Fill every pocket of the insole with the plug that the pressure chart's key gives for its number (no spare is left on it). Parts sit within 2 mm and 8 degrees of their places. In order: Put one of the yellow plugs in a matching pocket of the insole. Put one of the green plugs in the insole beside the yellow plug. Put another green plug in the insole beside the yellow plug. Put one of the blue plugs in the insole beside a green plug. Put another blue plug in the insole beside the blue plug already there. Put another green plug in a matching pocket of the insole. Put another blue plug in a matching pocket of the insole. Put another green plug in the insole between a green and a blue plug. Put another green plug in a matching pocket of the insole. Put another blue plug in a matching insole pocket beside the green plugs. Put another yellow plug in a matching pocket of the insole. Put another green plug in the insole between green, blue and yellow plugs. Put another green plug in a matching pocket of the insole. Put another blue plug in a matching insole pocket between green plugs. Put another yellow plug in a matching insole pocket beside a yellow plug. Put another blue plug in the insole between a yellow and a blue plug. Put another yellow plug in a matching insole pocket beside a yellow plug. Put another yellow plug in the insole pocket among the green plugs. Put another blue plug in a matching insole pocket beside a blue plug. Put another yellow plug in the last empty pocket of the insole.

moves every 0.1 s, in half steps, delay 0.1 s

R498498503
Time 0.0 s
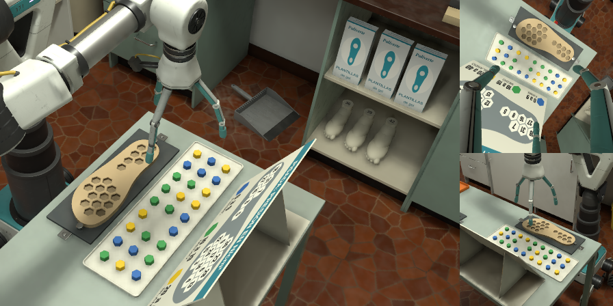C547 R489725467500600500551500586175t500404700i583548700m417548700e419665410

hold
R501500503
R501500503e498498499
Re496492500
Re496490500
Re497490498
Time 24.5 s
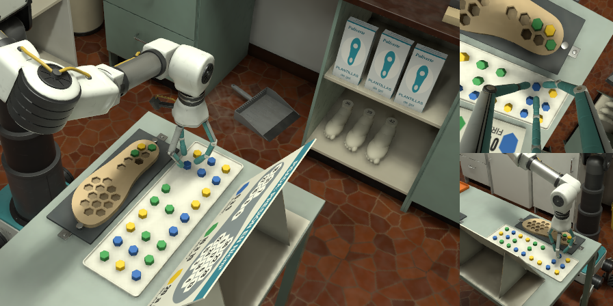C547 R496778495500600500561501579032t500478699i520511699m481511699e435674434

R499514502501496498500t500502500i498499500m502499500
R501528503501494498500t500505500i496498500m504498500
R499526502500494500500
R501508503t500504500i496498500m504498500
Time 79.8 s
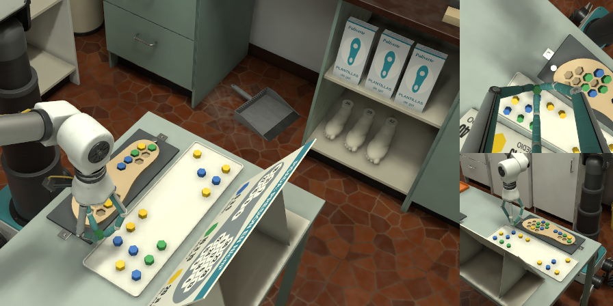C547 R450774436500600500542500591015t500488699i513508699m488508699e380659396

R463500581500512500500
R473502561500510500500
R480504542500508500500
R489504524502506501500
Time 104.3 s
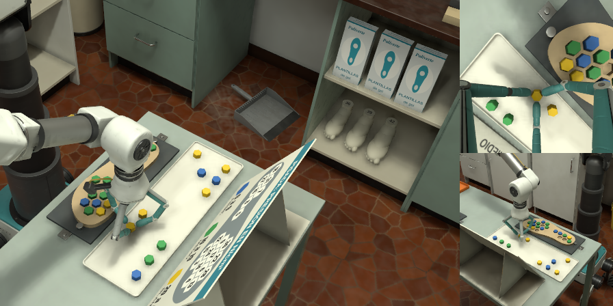C547 R466789445499600495524505597022t500483667i515509667m485509667e404666405

R500496504t500505500i496498500m504497500
Rt500505500i499500500m501500500
Rt500503498i497498498m504498498
Rt500503497i495496496m506497496
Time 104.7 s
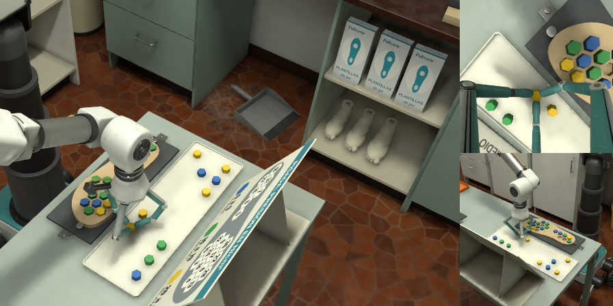C547 R466789445499600495524505597015t500487668i512507668m487507668e404666405

Ri494496496
R499492502i495498498m504497498
R498482503t500503499i495498498m504497498
R495470511500506500500t500504498i495497497m505497497
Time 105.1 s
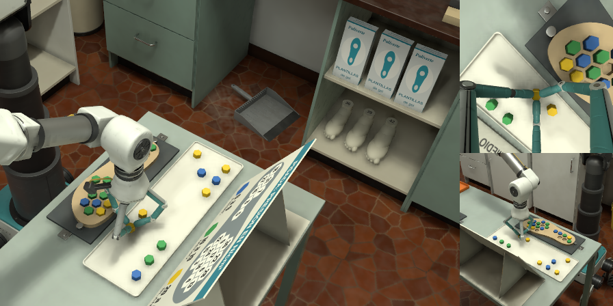C547 R466788445499600495524505597012t500488666i511506667m489507667e404666405

R488464523500512500500i494497497m506497497
R477466544500518500500t500505497i493496496m507496496
R465472563500524500500e497498498
R459482576500526500500t500507496i492495495m508495495
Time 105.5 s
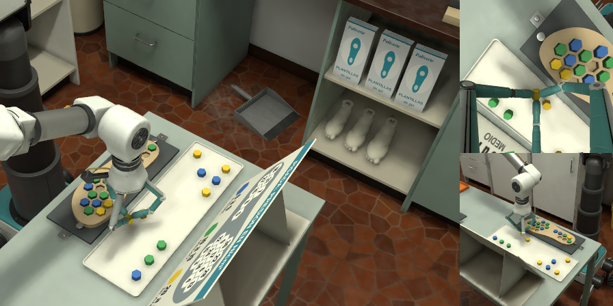C547 R464783449499600495530505595012t500488666i511506667m489507667e402664404

R458492578500528500500
R464502565500526500500
R476506546500522500500
R487504525
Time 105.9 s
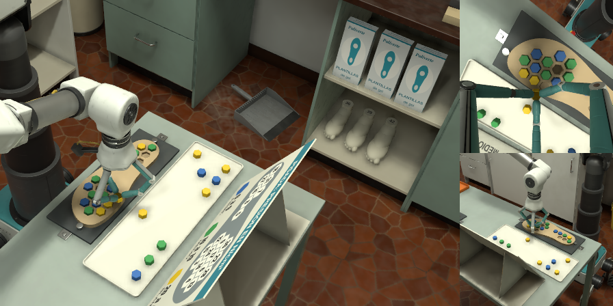C547 R457781462498600495546505589012t500488666i511506667m489507667e403667405

R495500511502506501500
hold
hold
hold
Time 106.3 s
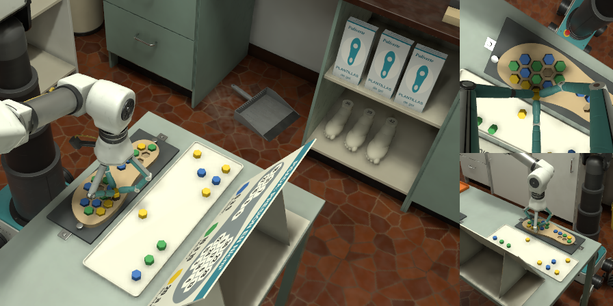C547 R455782465497600496551505586012t500488666i511506667m489507667e403669406

R500506504500498500500
R500514504
R500518504
R501516503498498499500
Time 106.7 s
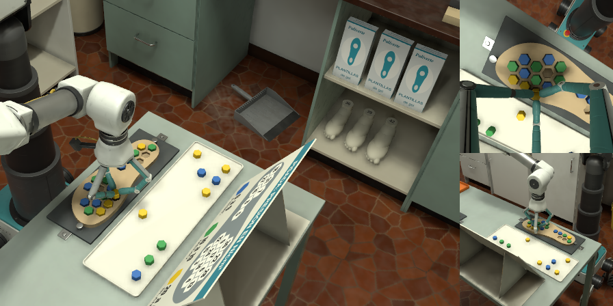C547 R455784465497600496550505586012t500488666i511506667m489507667e404670406

R499510502
R499504502
hold
hold
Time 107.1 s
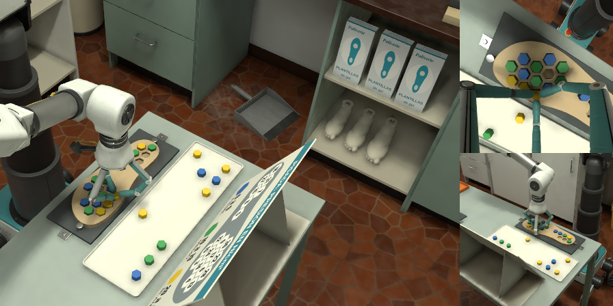C547 R455786465498600496550505587012t500488666i511506667m489507667e404671407

Rt500505497i494496497m506496497
R499500502t500502499i498498499m502498499
Rt500499500i501500500m499500500
R501498503t500498500i501501500m499501500
R504488500500502500500t500498500i502501500m498501500
R509478496t500497500i503502500m497502500
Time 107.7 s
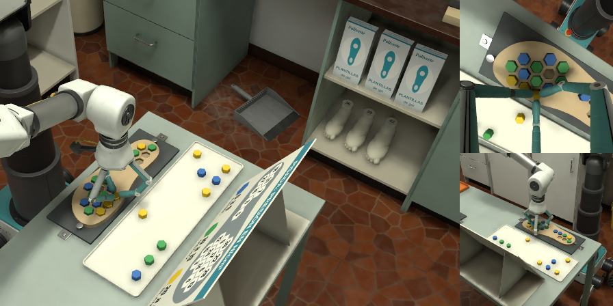C547 R455786465498600496550505587014t500487666i512507667m488507667e404671407

R527480487500502500500t500493500i506504500m494504500
R545488477500502500500t500493501i506504501m494503501
R564498467t500495501e523484508
R570504461500502500500t500498501e529486511
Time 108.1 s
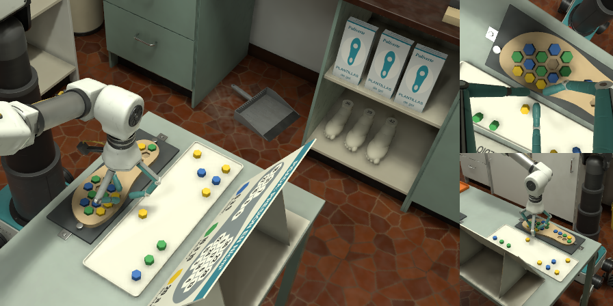C547 R461783462498600496551505586029t500479667i518511667m482510667e405669407

R559510466t500499500m499501500
R543512477498502499500t500499500
R522508488498502499500
hold
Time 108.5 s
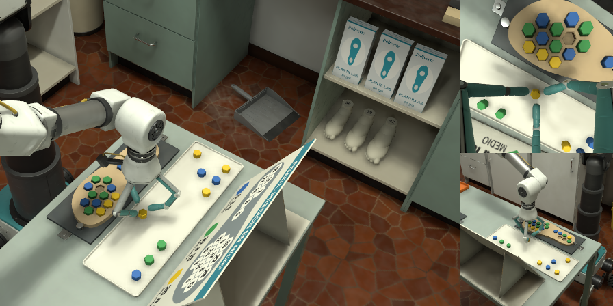C547 R471785456497600496552505585032t500478667i519511668m481511668e410668409

R502498501
hold
hold
R499512502t500505500i496497500m504497500
R499524502
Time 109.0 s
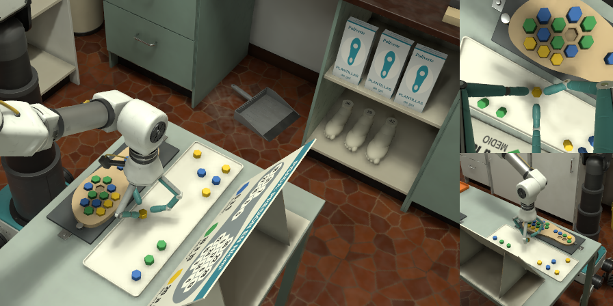C547 R472786455498600496552505585032t500478667i519511668m481511668e410668409

R499522502t500505500i496497500m504497500
R499508502t500505500i495498500m505498500
R499498502t500505500i495498500m505498500
Rt500505500i495498500m505498500
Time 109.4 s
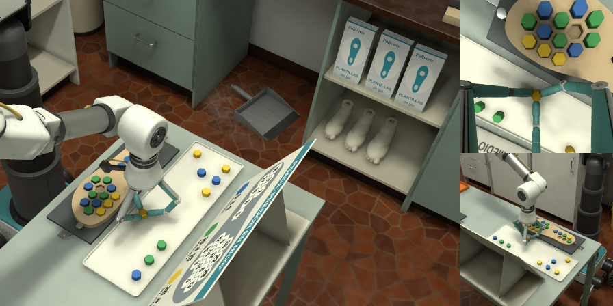C547 R472789455498600496552505585017t500485667i513508668m487508668e411671410

Rt500501499i498499499m502499499
Rt500503497i495497496m505497496
Rt500506496i492495494m508495494
R501496503t500506496i491495494m509495494
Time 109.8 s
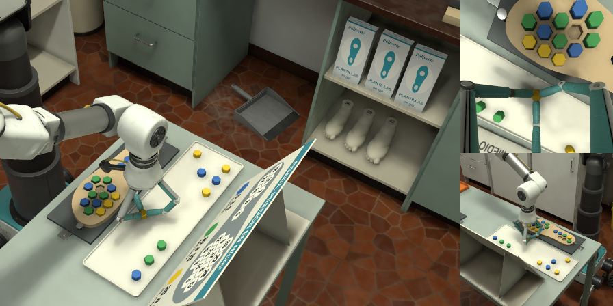C547 R472789455498600496552505585013t500488666i511506667m488507667e411670410

R498492503t500504499i494496497m506496497
R498482503t500505498i493496496m507496496
R490470508i492496496m508496496
R479464515t500506497
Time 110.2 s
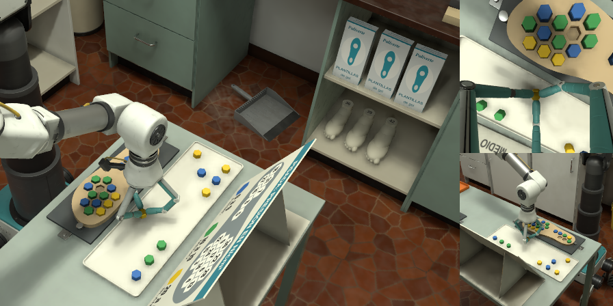C547 R472787455498600496552505585012t500488666i511506666m489506666e410670410

R461466525
R443472535
R423482546e472498485
R414492554500498500500
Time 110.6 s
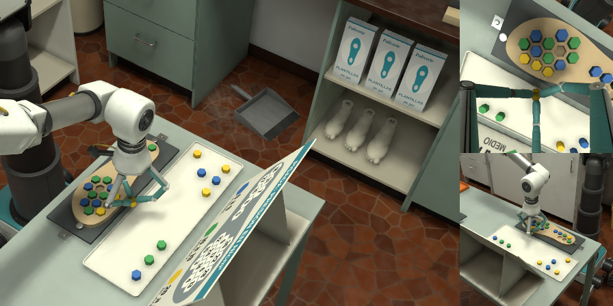C547 R464781460498600496552505585012t500488666i511506667m489507667e407668407

R414496554
R422500548
R442502536
R460506526501498503500
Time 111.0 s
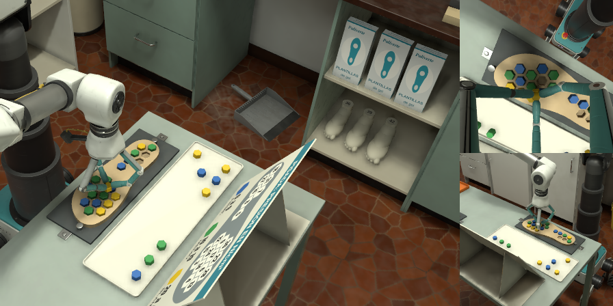C547 R449781469498600496552505585012t500488666i511506667m489507667e402670405

R479504515
hold
hold
hold
hold
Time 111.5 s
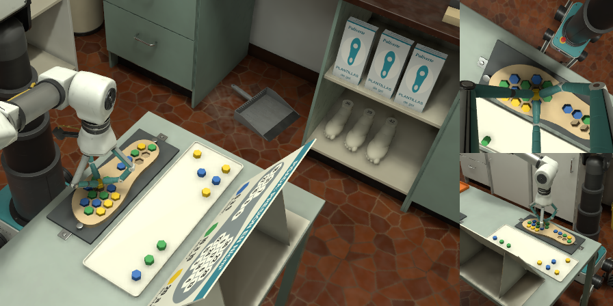C547 R445782471497600496551505586012t500488666i511506667m489507667e401672405

R501506503
R501512503
R500518504
R500516504
R499512502
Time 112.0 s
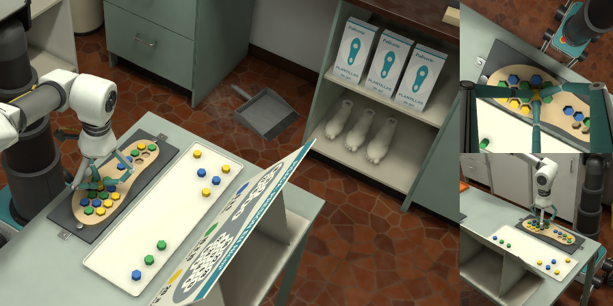C547 R445784471497600496551505586012t500488666i511506667m489507667e401673406

R499504502
hold
hold
Rt500504498i493497497m506497497
R499500502t500501499i498499499m502499499
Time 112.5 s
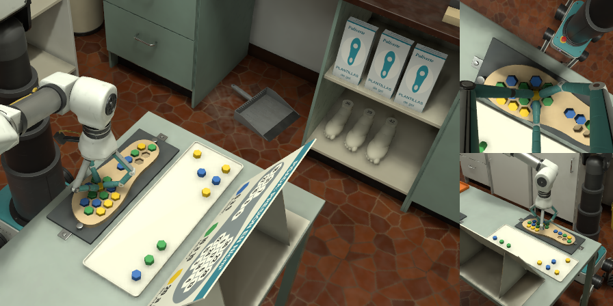C547 R445786471497600496551505586012t500488666i511506667m489507667e401674406

Rt500499500i501500500m499500500
R501498503t500498500i501501500m499501500
R504488505498496499500t500498500i502501500m498501500
R510478506498492499500t500497500i503502500m497502500e508482498
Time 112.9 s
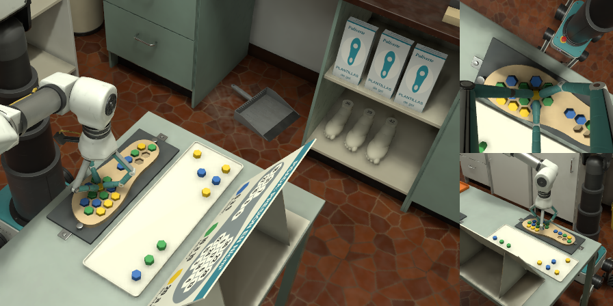C547 R445786471497600496551505586013t500487666i511506667m488507666e401674406

R530480512500486500500t500493501i507504501m493504501e526476504
R550488518500482500500t500493501
R578496526500480500500t500495501
R597498533500480500500i502501500
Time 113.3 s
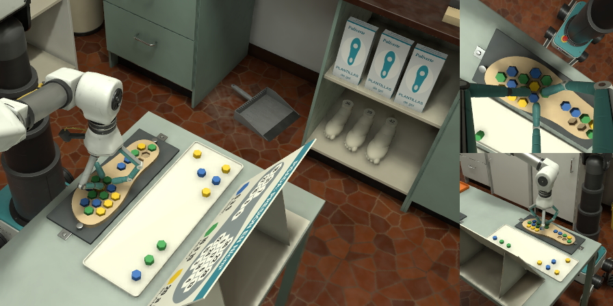C547 R450783473498600496544505590028t500480667i518510667m482510667e406671408

R611496537500480500500
R613496538500480500500t500499500
R613496538500480500500
R611498537499480497500
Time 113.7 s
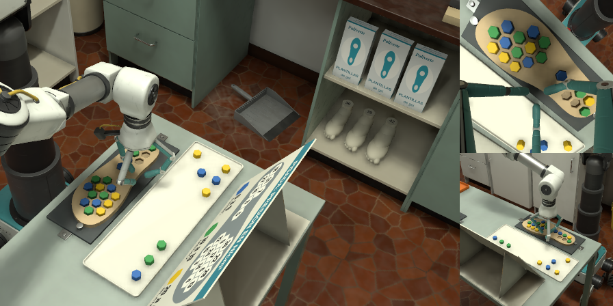C547 R469783478498600495532505595031t500478667i519511667m481511667e420671417

R612498536499480497500e567496566
R610498536499480497500e565496569
R602500534500480500500
R588504529500480500500
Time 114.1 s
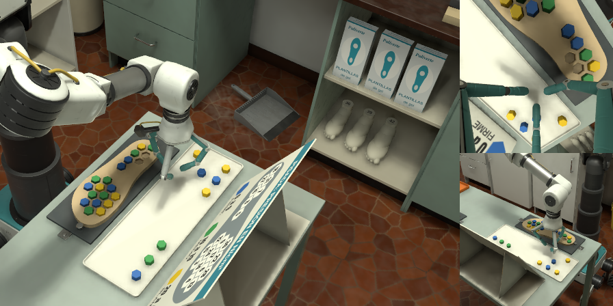C547 R490783485499600495520505598032t500477667i519511667m481511667e433670429

R566510523501482498500
R544512516499486497500
R522508509499492497500
hold
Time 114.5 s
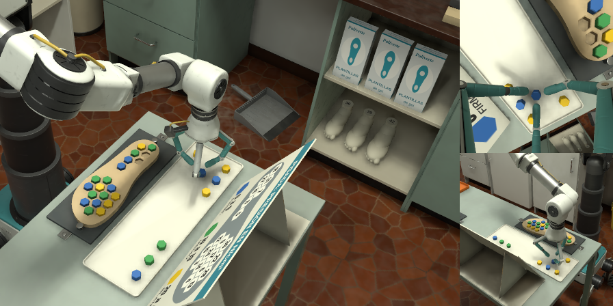C547 R504785489499600495509505600032t500477667i519511667m481511667e440672440

hold
hold
hold
hold
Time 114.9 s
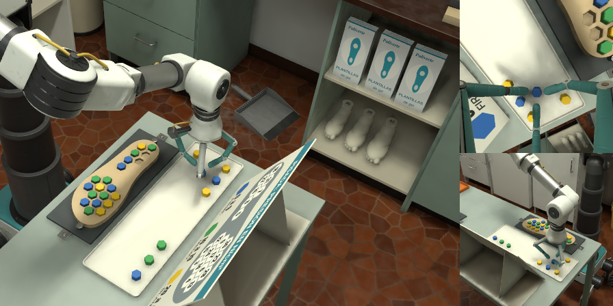C547 R505785489500600495507505600032t500477667i519511667m481511667e441672441

R499512502t500505500i496498500m504497500
R499524502500498500500
R499522502t500505500i496498500m504498500
Rt500505500i496497500m504498500
R501498503t500505500i496497500m504498500
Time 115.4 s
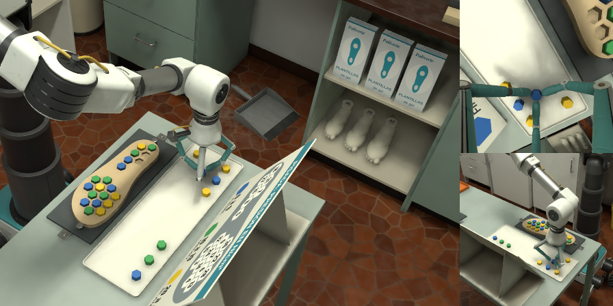C547 R505789489500600495506505600022t500483667i516509667m485508667e441674442

Rt500505500i496497500m504498500
Rt500501500i499500500m501500500
Rt500502498i496498497m504498497
Rt500503497i495497496m505497496
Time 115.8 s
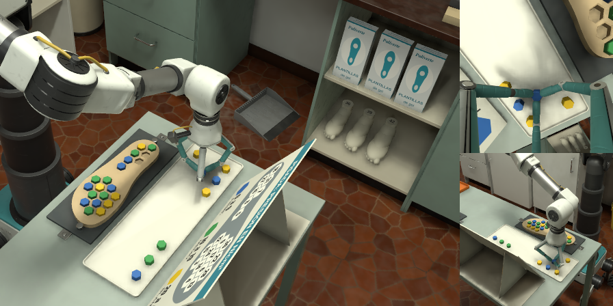C547 R505789489500600495506505600015t500487668i513507668m488507668e441674442

Rt500504498i495497497m505497497
R499492502
R496482502499502502500t500504499i495497498m505497498
R489470502500506500500t500504498i494497498m506497498
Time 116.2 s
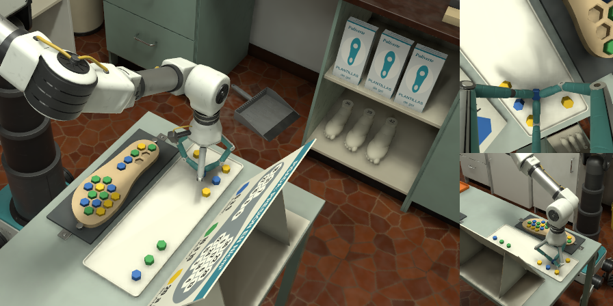C547 R505788489500600495506505600012t500488666i511506666m489507666e441674442

R478464505500510500500t500505497i493496497m507496497
R458466507500518500500e485476467
R437472510500524500500t500506496i492495495m508495495
R416482513499528502500
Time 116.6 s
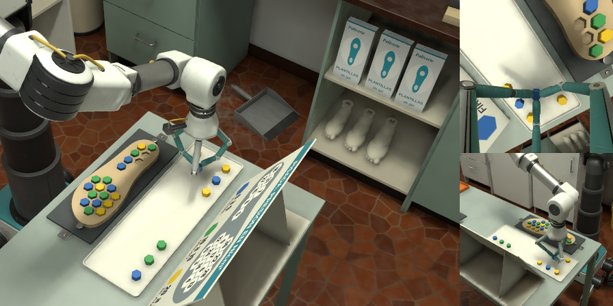C547 R501783490500600495512505599012t500488666i511506667m489506667e439671438

R402492513499528502500
R396498515500528500500
R396498515500528500500
R404498513500528500500
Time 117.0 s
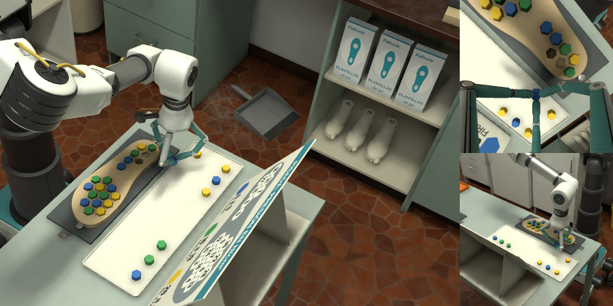C547 R484781492499600495530505595012t500488666i511506667m489506667e433671430

R416500513499528502500e469514474
R437504510499524502500e477512481
R457506508502520501500e482510487
R475504506502512501500e488508493
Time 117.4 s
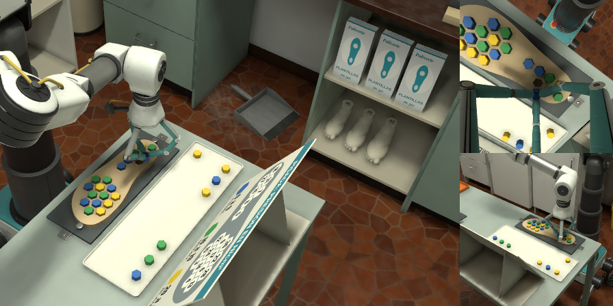C547 R469781494498600495546505589012t500488666i511506667m489506667e427674424

hold
R498498503499502502500
hold
hold
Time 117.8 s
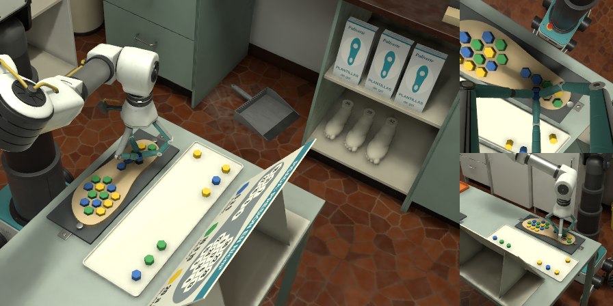C547 R466782494498600496551505586012t500488666i511506667m489506667e426675423

R501506503
R501514503
R501518503
R501518503
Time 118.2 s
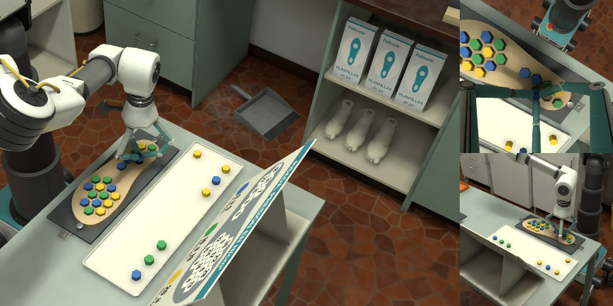C547 R466783494497600496551505586012t500488666i511506667m489506667e426675424

hold
hold
hold
hold
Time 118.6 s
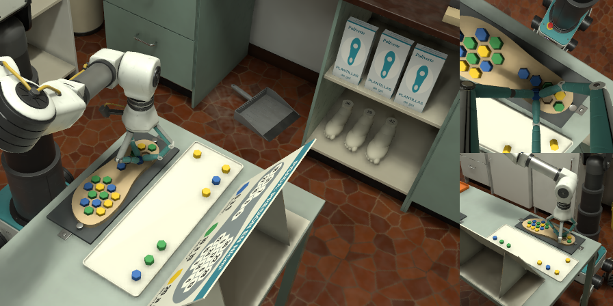C547 R466786494497600496551505586012t500488666i511506667m489506667e426677425

R499500502t500504498i495498498m505498498
Rt500500499i499500500m501500500
Rt500499500i501500500m499500500
R501498503t500498500i502501500m498501500
R502488504500502500500t500497501i503501500m497501500
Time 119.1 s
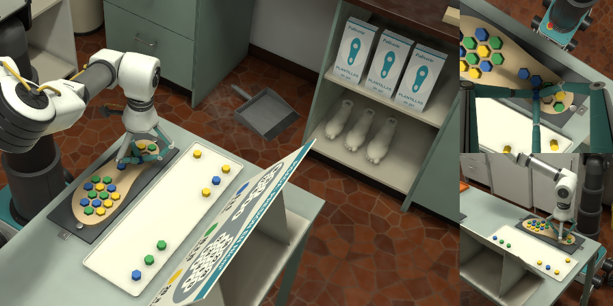C547 R466786494497600496551505586013t500487666i512506667m489506667e426677425

R510478506500504500500t500493501i506504500m494503500
R527480510500508500500t500492501i506504500m494504500
R546488517498510499500
R572496524498512499500
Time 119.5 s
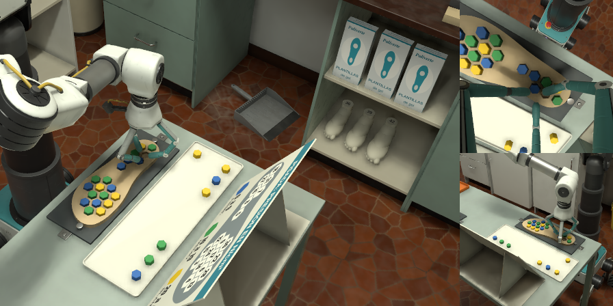C547 R469783495497600496554505584028t500479667i518510667m482510667e427676425

R590498531500512500500
R600498533500512500500
R600498533501512498500
R592502530499514497500e541502562
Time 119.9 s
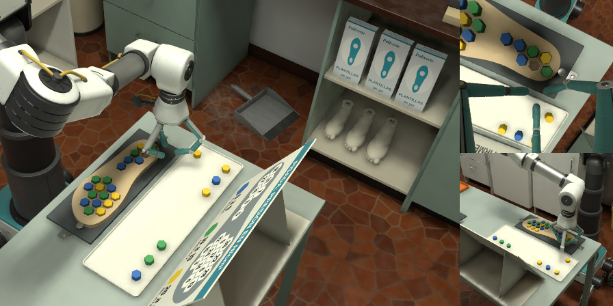C547 R485783500496600496560505580031t500478667i519511667m481511667e434677434

R578506526499514497500
R560510521498512499500
R540512516500508500500
R521508508
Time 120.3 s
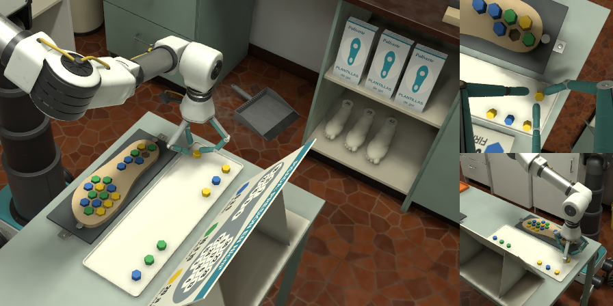C547 R499785504496600496566505575031t500478667i519511667m481511667e441678445

R510502504501502498500
hold
R499498502
hold
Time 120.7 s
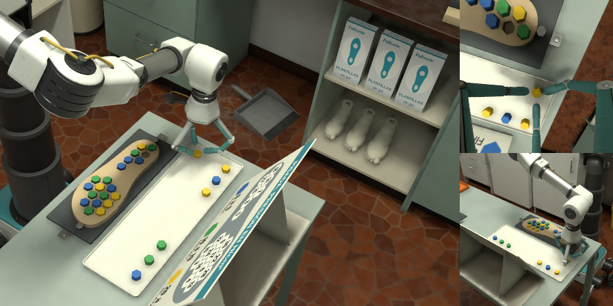C547 R501785505497600497567505574031t500478667i519511667m481511667e442679448

R499500502t500502500i498499500m502499500
R499512502498504499500t500505500i496498500m504498500
R501524503498508499500
R501520503500508500500t500505501i496498501m504498501
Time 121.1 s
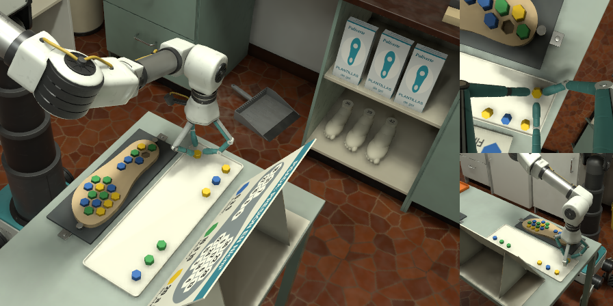C547 R501787505497600496568505573025t500482667i516509667m484510667e442679448

Rt500505501i496498501m504498501
R499498502t500505500i496498500m504497500
Rt500506500i496497500m504497500
Rt500502498i498498498m502498498
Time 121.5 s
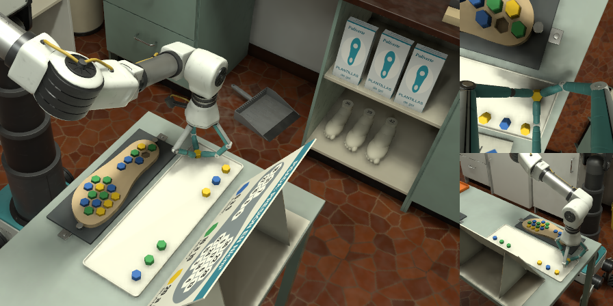C547 R501789505497600497570505571016t500487668i513508668m487507668e442681449

Rt500505496i494496496m506497496
Rt500507494i491495493m509495493
R499498502t500505497i493497496m507496496
R499492502t500503499
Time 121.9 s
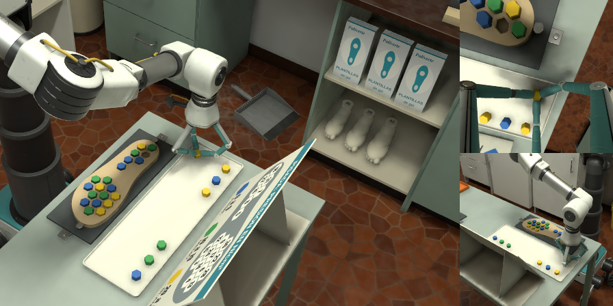C547 R501789505497600497570505571012t500489666i512507667m488507667e442681449

R497484501t500504498i492496496m508496496
R490472501498496499500t500505498
R477464499498494499500i491496495m509495495
R453464496500488500500
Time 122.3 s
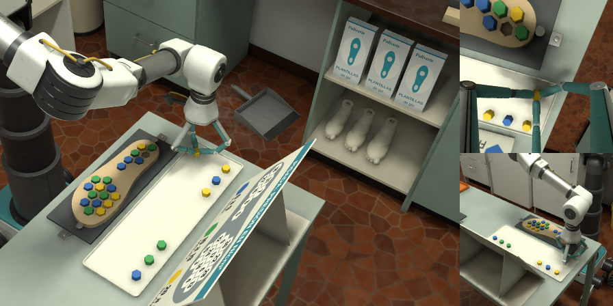C547 R500785505497600496569505572012t500489666i512507667m488507667e442680447

R430472491500484500500e477480447
R408482489499482502500e469482440
R394492488499482502500e462490440
R396496489501482503500e460496444
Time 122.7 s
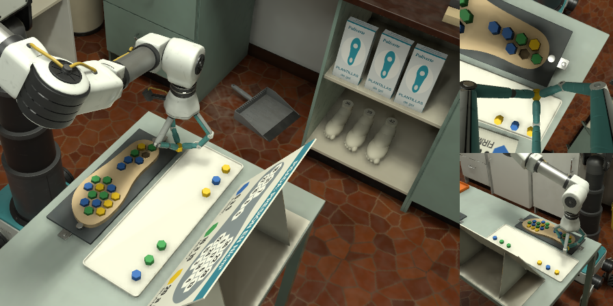C547 R487781503498600496562505578012t500489666i512507667m488507667e438676438

R408500489502482501500e463496453
R430504491500484500500e474498467
R451506495499486502500e482500479
R474504500
